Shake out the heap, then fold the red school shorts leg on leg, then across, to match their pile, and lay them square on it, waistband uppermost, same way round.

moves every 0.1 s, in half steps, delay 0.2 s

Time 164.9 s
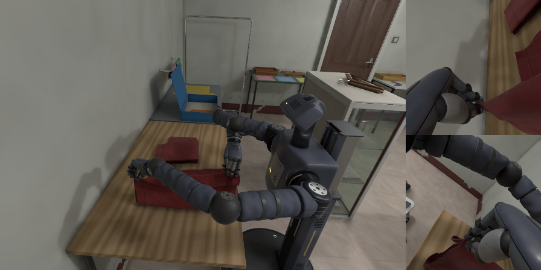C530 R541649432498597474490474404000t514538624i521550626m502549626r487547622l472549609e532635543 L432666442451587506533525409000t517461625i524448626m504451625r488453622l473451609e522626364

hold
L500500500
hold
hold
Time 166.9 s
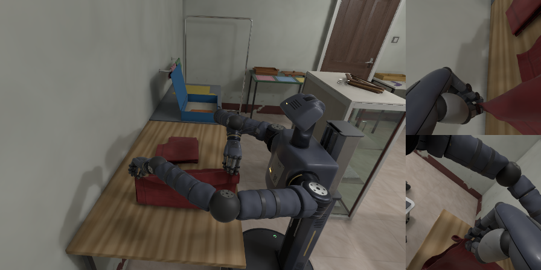C530 R541649434498597475490475404000t514538624i521550626m502549626r487547622l472549609e533635544 L432666443451587506533526409000t517461625i524448626m504451625r488453622l473451609e522626365

R502500512498500500500 L500500508
R502500524496500502500 L502500516500498500500
R502502532 L504502522
R504504540496500500500 L506502528500498502500
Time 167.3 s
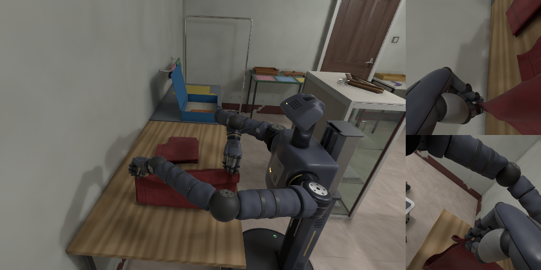C530 R541649436497596473491473404000t514538624i521550626m502549626r487547622l472549609e535636547 L432666444451587506534526410000t517461625i524448626m504451625r488453622l473451609e521625366

R504506544496498500500 L504502530500496502500
R504508546496498500500 L504504532
R504508546496500500500 L504506532500496500500
R504510544496500500500 L504508530e498488526
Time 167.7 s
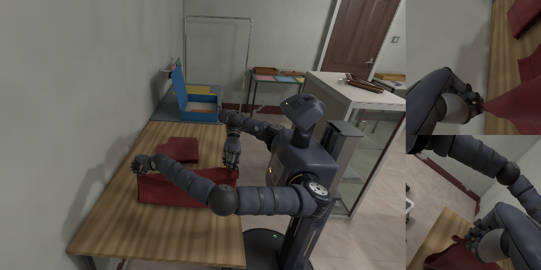C530 R542650445497595470491470405000t514538624i521550626m502549626r487547622l472549609e543640557 L433667451450587505536526410000t517461625i524448626m504451625r488453622l473451609e521624370

R504510542496500500500 L504506530502496502500
R504512542496500500500 L504508528
R504516542496500500500i497475487 L504510528
R504520542 L502514528500498500500
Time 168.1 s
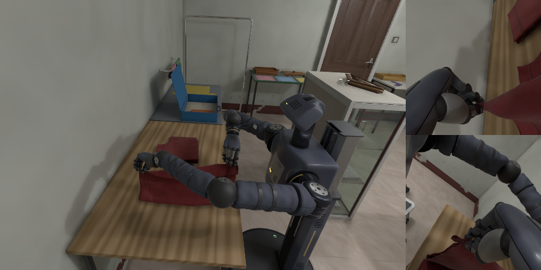C530 R542653454497594467491467406000t514538624i521550626m502549626r487547622l472549609e555644566 L434669457450586504538527411000t517461625i524448626m504451625r488453622l473451609e520622376

R502522542496500500500 L502514528
R502524540e570498535 L502516528500498502500
R504524540498500500500 L502516528502496502500
R504526538498500500500 L502516526
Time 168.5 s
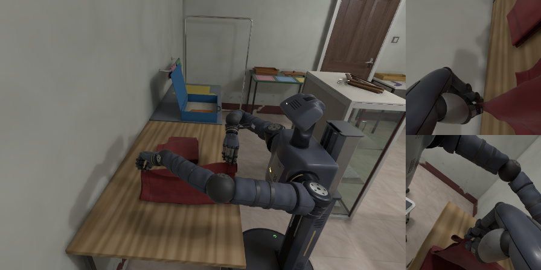C530 R543657463497593464491464407000t514538624i522550626m502549626r487547622l472549609e569646574 L435672463449586504539527412000t517461625i524448626m504451625r488453622l473451609e519623381

R504526536496500500500 L502516524500498500500
R504528536496500500500 L502518526500498500500
R502528536496500500500 L502518524e500500528
R502528536 L502520524500498502500e500500530
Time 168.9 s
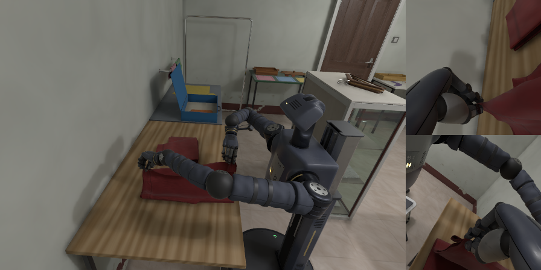C530 R544663471496592462491462408000t514538624i522550626m502549626r487547622l472549609e584644579 L435676469449586503541527413000t517461625i524448626m504451625r488453622l473451609e519624386

R504530536498498500500 L502518524502496502500
R504530534496498502500 L504520524
R502532532496500502500 L502522522500498500500e498524518
R502534532496500500500 L502524520500498500500e496534514
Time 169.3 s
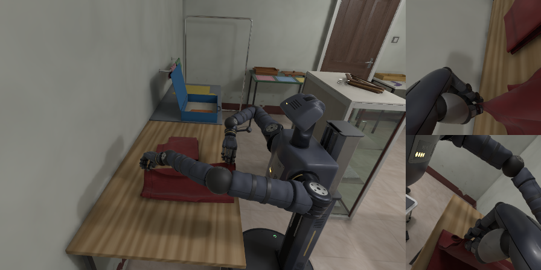C530 R544670480496591459492459409000t514538624i522550626m502549626r487547622l472549609e596639581 L436680475448586503542528414000t517461625i524448626m504451625r488453622l473451609e519625392

R502536530 L502524520500496502500e496536514
R504536528498500500500 L500524518e498536512
R504536524496500500500 L502524518502498500500e498538512
R502538522496500500500 L500524514502498500500e498538512
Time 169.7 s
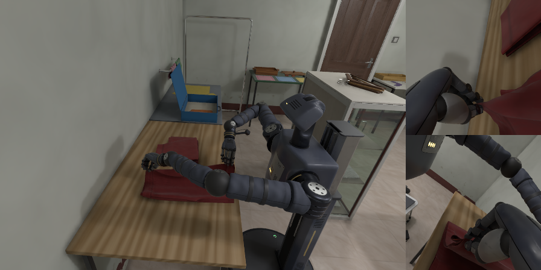C530 R545677485496590457491457410000t514538624i522550626m502549626r487547622l472549609e603634581 L436685479448585502544529415000t517461625i524448626m504451625r488453622l473451609e519632395

R502538520494500502500 L500524512500496502500
R502540520494500502500e508494500 L500524512500496502500e502532512
R504542516494500500500 L500526510502496502500e502540508
R504538512496500500500 L498524508502496500500e504536508
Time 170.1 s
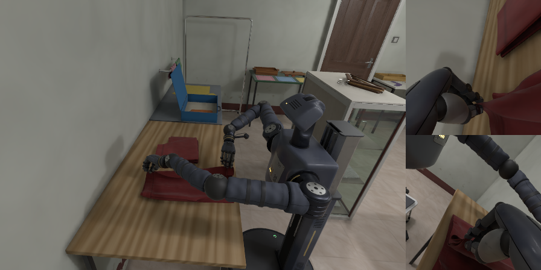C530 R545686490495588453492453412000t514538624i522550626m502549626r487547622l472549609e605633581 L436690482447585501546529416000t517461625i524448626m504451625r488453622l473451609e519639398

R502534510496500500500 L498522506500496500500e504530510
R502524508 L500514504e504518506
R502514504 L500510502e502514504
R500506500
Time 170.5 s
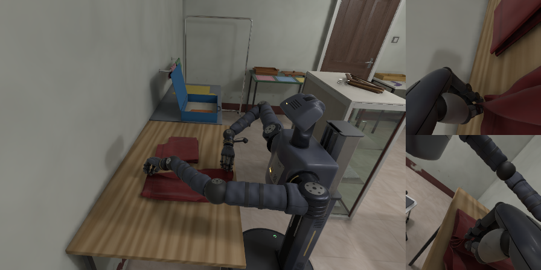C530 R545693492495587450492450414000t514538624i522550626m502549626r487547622l472549609e605634581 L436695483447585500548530417000t517461625i524448626m504451625r488453622l473451609e519646399

R500502500500500500500
hold
hold
hold
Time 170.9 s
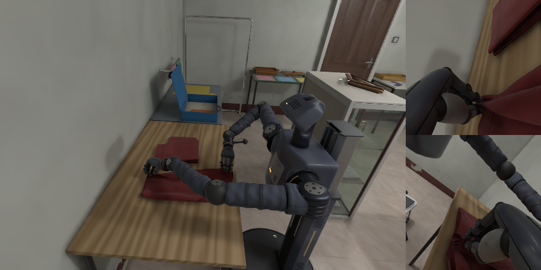C530 R546694492495587450492450414000t514538624i522550626m502549626r487547622l472549609e605634581 L436696483447585500548530417000t517461625i524448626m504451625r488453622l473451609e519647400

hold
R500500498 L500502500
R500500496 L500506502e502514502
R500500494 L500508504e502520506
L498506502e502518506
R500500498 Le502510502
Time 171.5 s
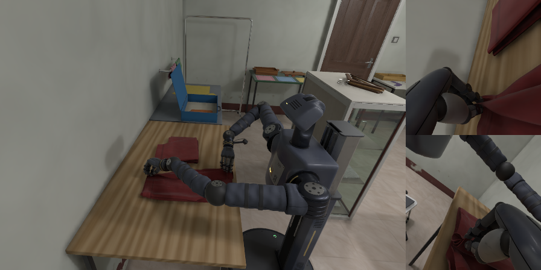C530 R545694492495587450492450414000t514538624i522550626m502549626r487547622l472549609e604634581 L436697483447585500548530417000t517461625i524448626m504451625r488453622l473451609e520649400

L500502500
hold
hold
hold
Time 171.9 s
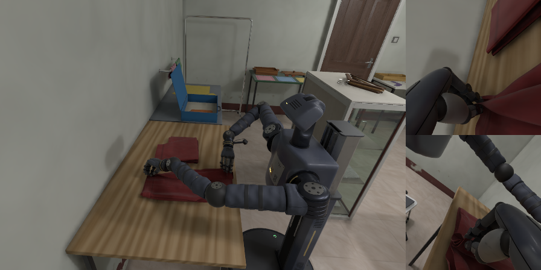C530 R545694491495587450492450414000t514538624i522550626m502549626r487547622l472549609e604634581 L436697484447585500548530417000t517461625i524448626m504451625r488453622l473451609e520650401

hold
Rt505533483i497481490m503491494r500504501l499503501 Lt500480492i496512495m500503498r500498500l499498500
Rt502509496i500505500m501508499r499515502l497516503 Lt499494497i497500500m500494500r499492500l498492501
Rt501479502i500528502m501530501r498530502l499528502 Lt499510499i498488499m500483500r499482501l498479501
Rt500466501i500534500m500537500r500538500l502531500 Lt500515499i499483500m501485500r500480500l499480500
Rt500462501i498530498m502531498r501527498l502524498 Lt500518500i499482499m501484500l501486499
Rt500480499i499516497m502515497l500516497 Lt500511500i499490499m500491500r501492499l502494499
